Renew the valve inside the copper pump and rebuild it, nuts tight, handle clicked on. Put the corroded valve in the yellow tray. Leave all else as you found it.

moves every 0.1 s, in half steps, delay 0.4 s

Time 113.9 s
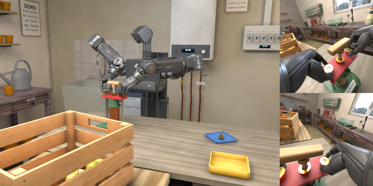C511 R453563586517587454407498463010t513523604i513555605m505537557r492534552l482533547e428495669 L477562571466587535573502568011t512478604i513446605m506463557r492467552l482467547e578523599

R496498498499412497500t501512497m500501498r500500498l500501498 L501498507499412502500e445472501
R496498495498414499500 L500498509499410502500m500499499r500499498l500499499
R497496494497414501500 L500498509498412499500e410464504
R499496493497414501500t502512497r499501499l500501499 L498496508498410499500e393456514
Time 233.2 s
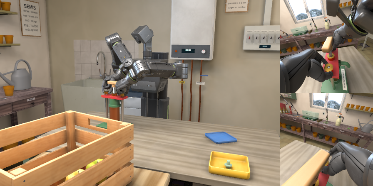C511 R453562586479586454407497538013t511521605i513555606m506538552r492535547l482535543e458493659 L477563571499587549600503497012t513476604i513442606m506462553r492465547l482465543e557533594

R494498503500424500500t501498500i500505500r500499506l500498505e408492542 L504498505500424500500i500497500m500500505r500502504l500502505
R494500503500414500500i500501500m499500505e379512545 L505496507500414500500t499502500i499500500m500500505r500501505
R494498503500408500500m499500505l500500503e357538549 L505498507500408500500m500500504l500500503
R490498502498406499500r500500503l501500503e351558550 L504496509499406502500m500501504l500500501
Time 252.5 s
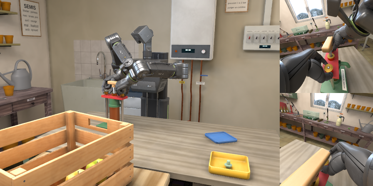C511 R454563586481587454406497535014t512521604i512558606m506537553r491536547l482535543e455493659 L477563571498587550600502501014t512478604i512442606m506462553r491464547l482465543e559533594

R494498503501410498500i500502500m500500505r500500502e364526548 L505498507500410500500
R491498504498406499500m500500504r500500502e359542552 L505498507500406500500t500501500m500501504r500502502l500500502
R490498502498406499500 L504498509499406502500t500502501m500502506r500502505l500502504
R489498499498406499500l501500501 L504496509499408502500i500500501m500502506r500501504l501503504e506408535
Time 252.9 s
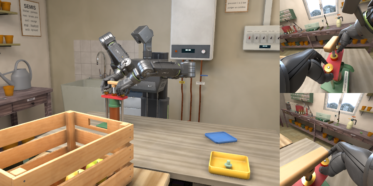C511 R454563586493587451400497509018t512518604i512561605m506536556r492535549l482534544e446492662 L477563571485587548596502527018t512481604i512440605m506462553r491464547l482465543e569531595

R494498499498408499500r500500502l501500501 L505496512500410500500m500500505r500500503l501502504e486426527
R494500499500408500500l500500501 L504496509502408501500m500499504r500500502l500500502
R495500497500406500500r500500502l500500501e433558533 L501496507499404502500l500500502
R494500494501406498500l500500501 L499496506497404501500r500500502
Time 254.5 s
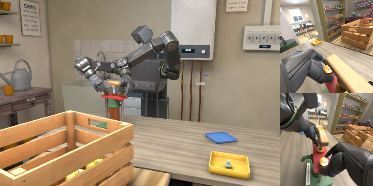C511 R453563585546587521544498410021t512516604i512563605m506536562r492534555l482533549e406532669 L477563572467587462427502568021t512484605i512438606m506463562r491466555l482467550e541493615

hold
hold
Rt500504500i500497500 Lt500494500i500506500
R501498503502502501500i500496500 Li500507500
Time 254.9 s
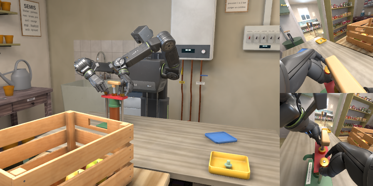C511 R453563585544586524552497414021t512516604i512563605m506536562r492534555l482533549e407533667 L477563572470587460422502562021t512484605i512438606m506463562r491466556l482467550e538492616

Rt500504500 L502498501500502500500t500494500i500507500
R503498504499504502500t500504500i500496500 Lt501500500i501507500
R504498502499506502500 L503498499500506500500t501496499i501505499
R504498502500510500500t500499500i500497500 L504498500500510500500t501490498i502510497m500500499r500500499l500500499
R504498502500520500500i500496500 L502498501500520500500t501484496i502514495m500500497r500500497l500500498
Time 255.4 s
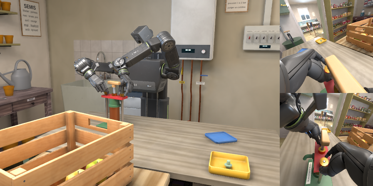C511 R453563585544586524551498414016t512519604i512560605m506536562r492534555l482533549e407533667 L477563572470587460422502563015t512480605i512443606m506463562r491466556l482467550e538493616

R501500503500532500500t501499500 L503498499500532500500t501484496i502515495e532494494
R499500506500550500500t501506499 L505498498500550500500t502483496m500500497l501500498
R500498509500568500500t501511498i501493498m500500498r500500498l501500499 L505498498500568500500t502485496m500500497r500500498l501500498e586508473
R502498510500582500500t502515497i502489497m500500497l501500498 L505500498500582500500t502487497i502512497r500500498e618542447
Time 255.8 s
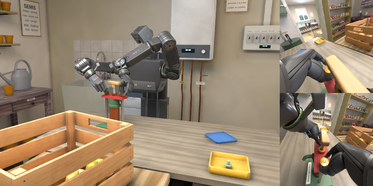C511 R453563585545587522547498412015t512519604i512558605m506536562r492534555l482533549e407532668 L477563572469587461425502566013t512480605i513445606m506463562r491466555l482467549e539492616

R504498509500590500500r500500498 L505500496501590503500t502486496i502514496m500500497r500500498l500500498e637576434
R504498509498590499500t502513497i502488496m500500497r500500498l500500498 L506498494501592503500t502491498i502511497r500500498l500500498
R506498510500590500500m500500497r500500498l500500498e544396512 L506498494499592502500t502490498i502514496m500500498r500500498
R506498510500592500500t503513497r500500498 L504498493499592502500t502488497i503515495m500500498r500500498l500499498e592568476
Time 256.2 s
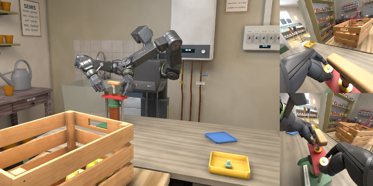C511 R453563585549587507517498402011t512522604i513555605m506536561r492534554l482533549e402528674 L477563572459587473449502586012t512478605i512445605m506463558r492466552l483467547e548492614

R507498508500594500500i502488497m500500497r500500498l500500498 L501500494500594500500t501486496i502516495m500500498r500499498e573564482
R506496506497596501500 L501500494502594501500
R507496504497596501500t503510498i501488497m500500498r500500498l500501498 L498498495501594503500m500499499l500499499
R509496505499598502500i501487496m500501498r500501498e582470435 L497498494501594503500r500499499
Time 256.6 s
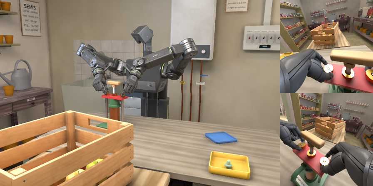C511 R453563586545587478458499409009t511524604i513556605m506536557r492534551l482533546e407506681 L477563572451587502508502600012t512478605i512444606m506463555r492467549l482467545e573505605

R510498503499598502500e600466431 L496498495501594503500
R510498503501598503500t504512497r500501498l500501499e610474429 L496498498501596503500
R510498503502596501500e625474435 L496498500503596504500
R510498503502592501500e634478444 L495498502503594504500
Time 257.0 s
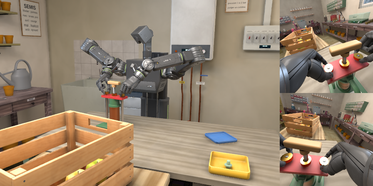C511 R453563586529586459420498440010t511523604i513555605m506536555r492534550l482534545e414501676 L477563572459587526554501584011t513477604i512444606m506462553r492466548l482466543e580513602

R509498500502588501500e639484451 L494498503504588502500
R509498500501574503500e626492463 L495498504504574502500
R507498499502558501500i502489497m500501499r500501499e607498473 L495498504502556501500
R506498501500534500500 L497498505502534501500t500488497i503516495r500499499
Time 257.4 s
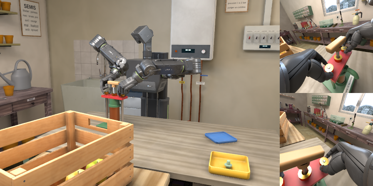C511 R453563586502587450400498493011t512523604i513555605m506537553r492535548l482535543e432496665 L477563571479587544591501542012t513478604i512445606m506462553r492465547l482465543e575527597

R504498502500518500500
R504498502
L500496504501502498500
hold
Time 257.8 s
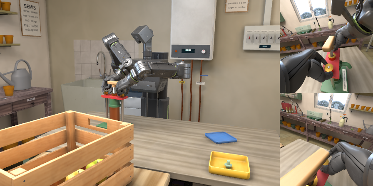C511 R454563586480587454407498536011t512523604i513555605m506538553r492536547l482535543e456493659 L477563571498587549600503500011t513476604i512444606m506462553r492465547l482465543e558533594

hold
Rt503510497i501491497 Lt500491498i501513496
R502498501501498498500t501504499i500496499 Lt500497499i500505499
R502498501501494498500t500499500i500501500 L500498504503494499500t500501500i500499500
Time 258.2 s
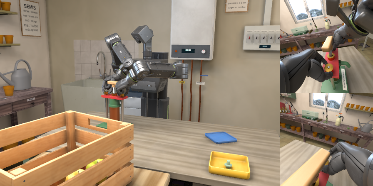C511 R454563586479586454408498538011t512523604i513555605m506538552r492536547l482535543e457493658 L477563571499587549600503497011t513476604i513444606m506462553r492464547l482465543e557534594

R501498503500488500500t500499500i500501500 L502498505503488499500t500501500i501499500
R501498503502478501500t500498500i500501500e471500507 L502498505503478499500t500502500i501498500
R500500504502468501500t500497500i500502500e449502511 L502498505501468498500t500502500i500498500e544486503
R497500505500450500500t501495500i501505500m500500501r500500501l500500501e425498522 L502498505500450500500t500505500i500495500m500500501r500500501l500500501
R494500503500432500500i501505500m500499504r500499503l500499503e408496533 L503496506500432500500t500505500m500501504r500500503l500500502
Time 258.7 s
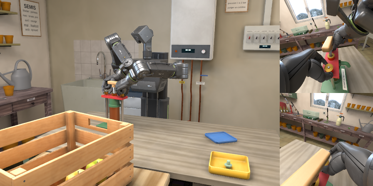C511 R454563586480587454407498536013t511522604i512556605m506538552r492536547l482535543e457493658 L477563571498587549600503499013t512478604i513442606m506462553r492464547l482465543e557533594

R494498503500418500500m500498506r500497504e391500544 L505498507500418500500i500498499m500500505r500503504l500501502
R495498504501410498500i500501500m500498506r500498505l501498504e367526547 L507498508500410500500m499500505r500502505l501502505
R492498503499406497500m499500506l500500503e359542552 L505498507500406500500m499500505r500501502l500501503
R490498502498406499500l500500501 L503496508499406502500r500500502l500500503
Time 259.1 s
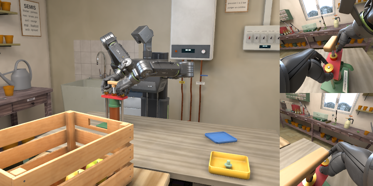C511 R454563586490587451401497515018t512518604i513560605m506538553r492536547l481535544e450492661 L477563571488587548598502521018t512481604i513438606m506462554r492464547l482465543e565531594

R489498499498408499500r500500502l500500501 L503496511500408500500m500501503r500500502l500500501e499398540
R494498499498410499500m500500501l500500501 L505496512500412500500r500501502l500500501e489434526
R495498497500410500500m500500501r500500502 L504498509500410500500r500500502l500500501e477466510
R496500495500408500500r500500502l501499502e433558533 L502496505499408502500r500500502l501500502e456476502
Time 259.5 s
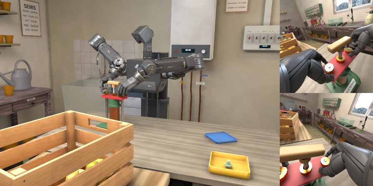C511 R454563586517587454407498462020t512517604i513563605m505536560r492534552l482534548e429494669 L477563571466587535573501568021t512483604i513438605m505463560r492466552l482467548e578522599

R496500495500408500500 L498496504498406504500
R494498494499408497500 L497496505497406501500
R495496493497408496500 L496498507498406499500e398462509
R497496492497408496500 L497498510498404499500e379452524
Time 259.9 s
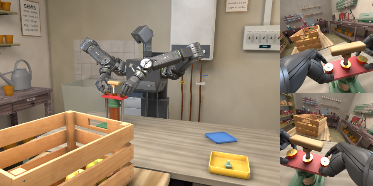C511 R454563586540587473446498416021t512516604i513563605m505537562r492533555l482533549e411503679 L478563572452587510522501598020t512483604i513437605m505463562r492467554l482467549e576507604

R499498493499408497500 L497500510500406500500e367442543
R502498496499412497500 L497498510500410500500e361444558
R505498498497424496500 L498498508501424498500e381460555
R507498499497440496500 L499496506499438497500e405480543
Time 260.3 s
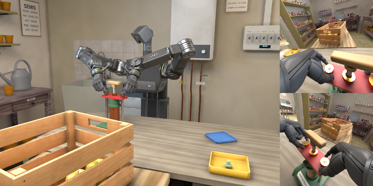C511 R453563585549587498498499400021t512516604i513563605m505537562r492533556l482533550e402519679 L477563572453587482467502594020t512483604i513437605m505463562r492467555l483467550e561501606

R506498501498460499500 L499498506501460498500
hold
hold
hold
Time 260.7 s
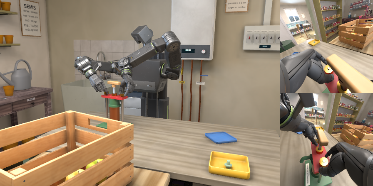C511 R453563585547587518540498408021t512516604i513563605m505537562r492533556l482533550e404530671 L477563572465587464430502572020t512483604i513437605m505463562r492467555l483467550e545493613

hold
Rt501501500i500499500 Lt500499500
Rt501505500i500495500 Lt500495500i499504500
R502498501500502500500t500505500 L502498501500502500500
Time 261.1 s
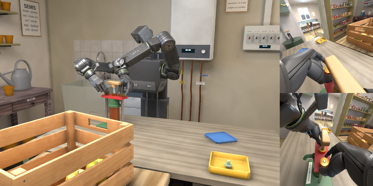C511 R453563585544587524551497414021t512516604i513563605m505537562r492533556l482533550e407533667 L477563572470587460422502562020t512483604i513437605m505463562r492467555l483467550e538493616

R502498501500504500500i500495500 Li500504500
R502498501500506500500t500499500i500495500 L503498499500506500500t500496500i500504500e501498503
R502500501500510500500i500495500 L503500499500510500500i500504500
R501500503500520500500t500503499i500497499 L504500500500520500500t500501500i500504500
R502500505500532500500t501509499i501493498m500500499r500501498l500500499 L504498500499532502500i500504500
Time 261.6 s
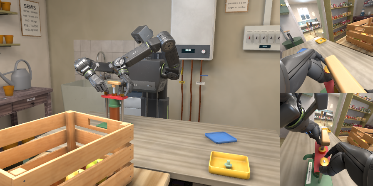C511 R453563585544587524551498414015t513520604i513559605m505537562r492533556l482533550e407533667 L477563572470587460422502563015t512479604i512440605m505463562r492467555l483467550e538493616

R501498507499552502500t501514497i501489496m500500497r500500497l500500498 L505498498500550500500i500505500
R501498507499568502500i502488496 L505498498500568500500t500499500i500501500e586510471
R501498507500582500500t501513497i502487497m500500497r500500498l501500498e488418553 L505500498500582500500t501494499i501505499l500500499e616542448
R503498508500588500500i501488497m500500497r500500498l501500498 L506500497499590502500t501489498i502510497m500500498r500500498l500500498e634574435
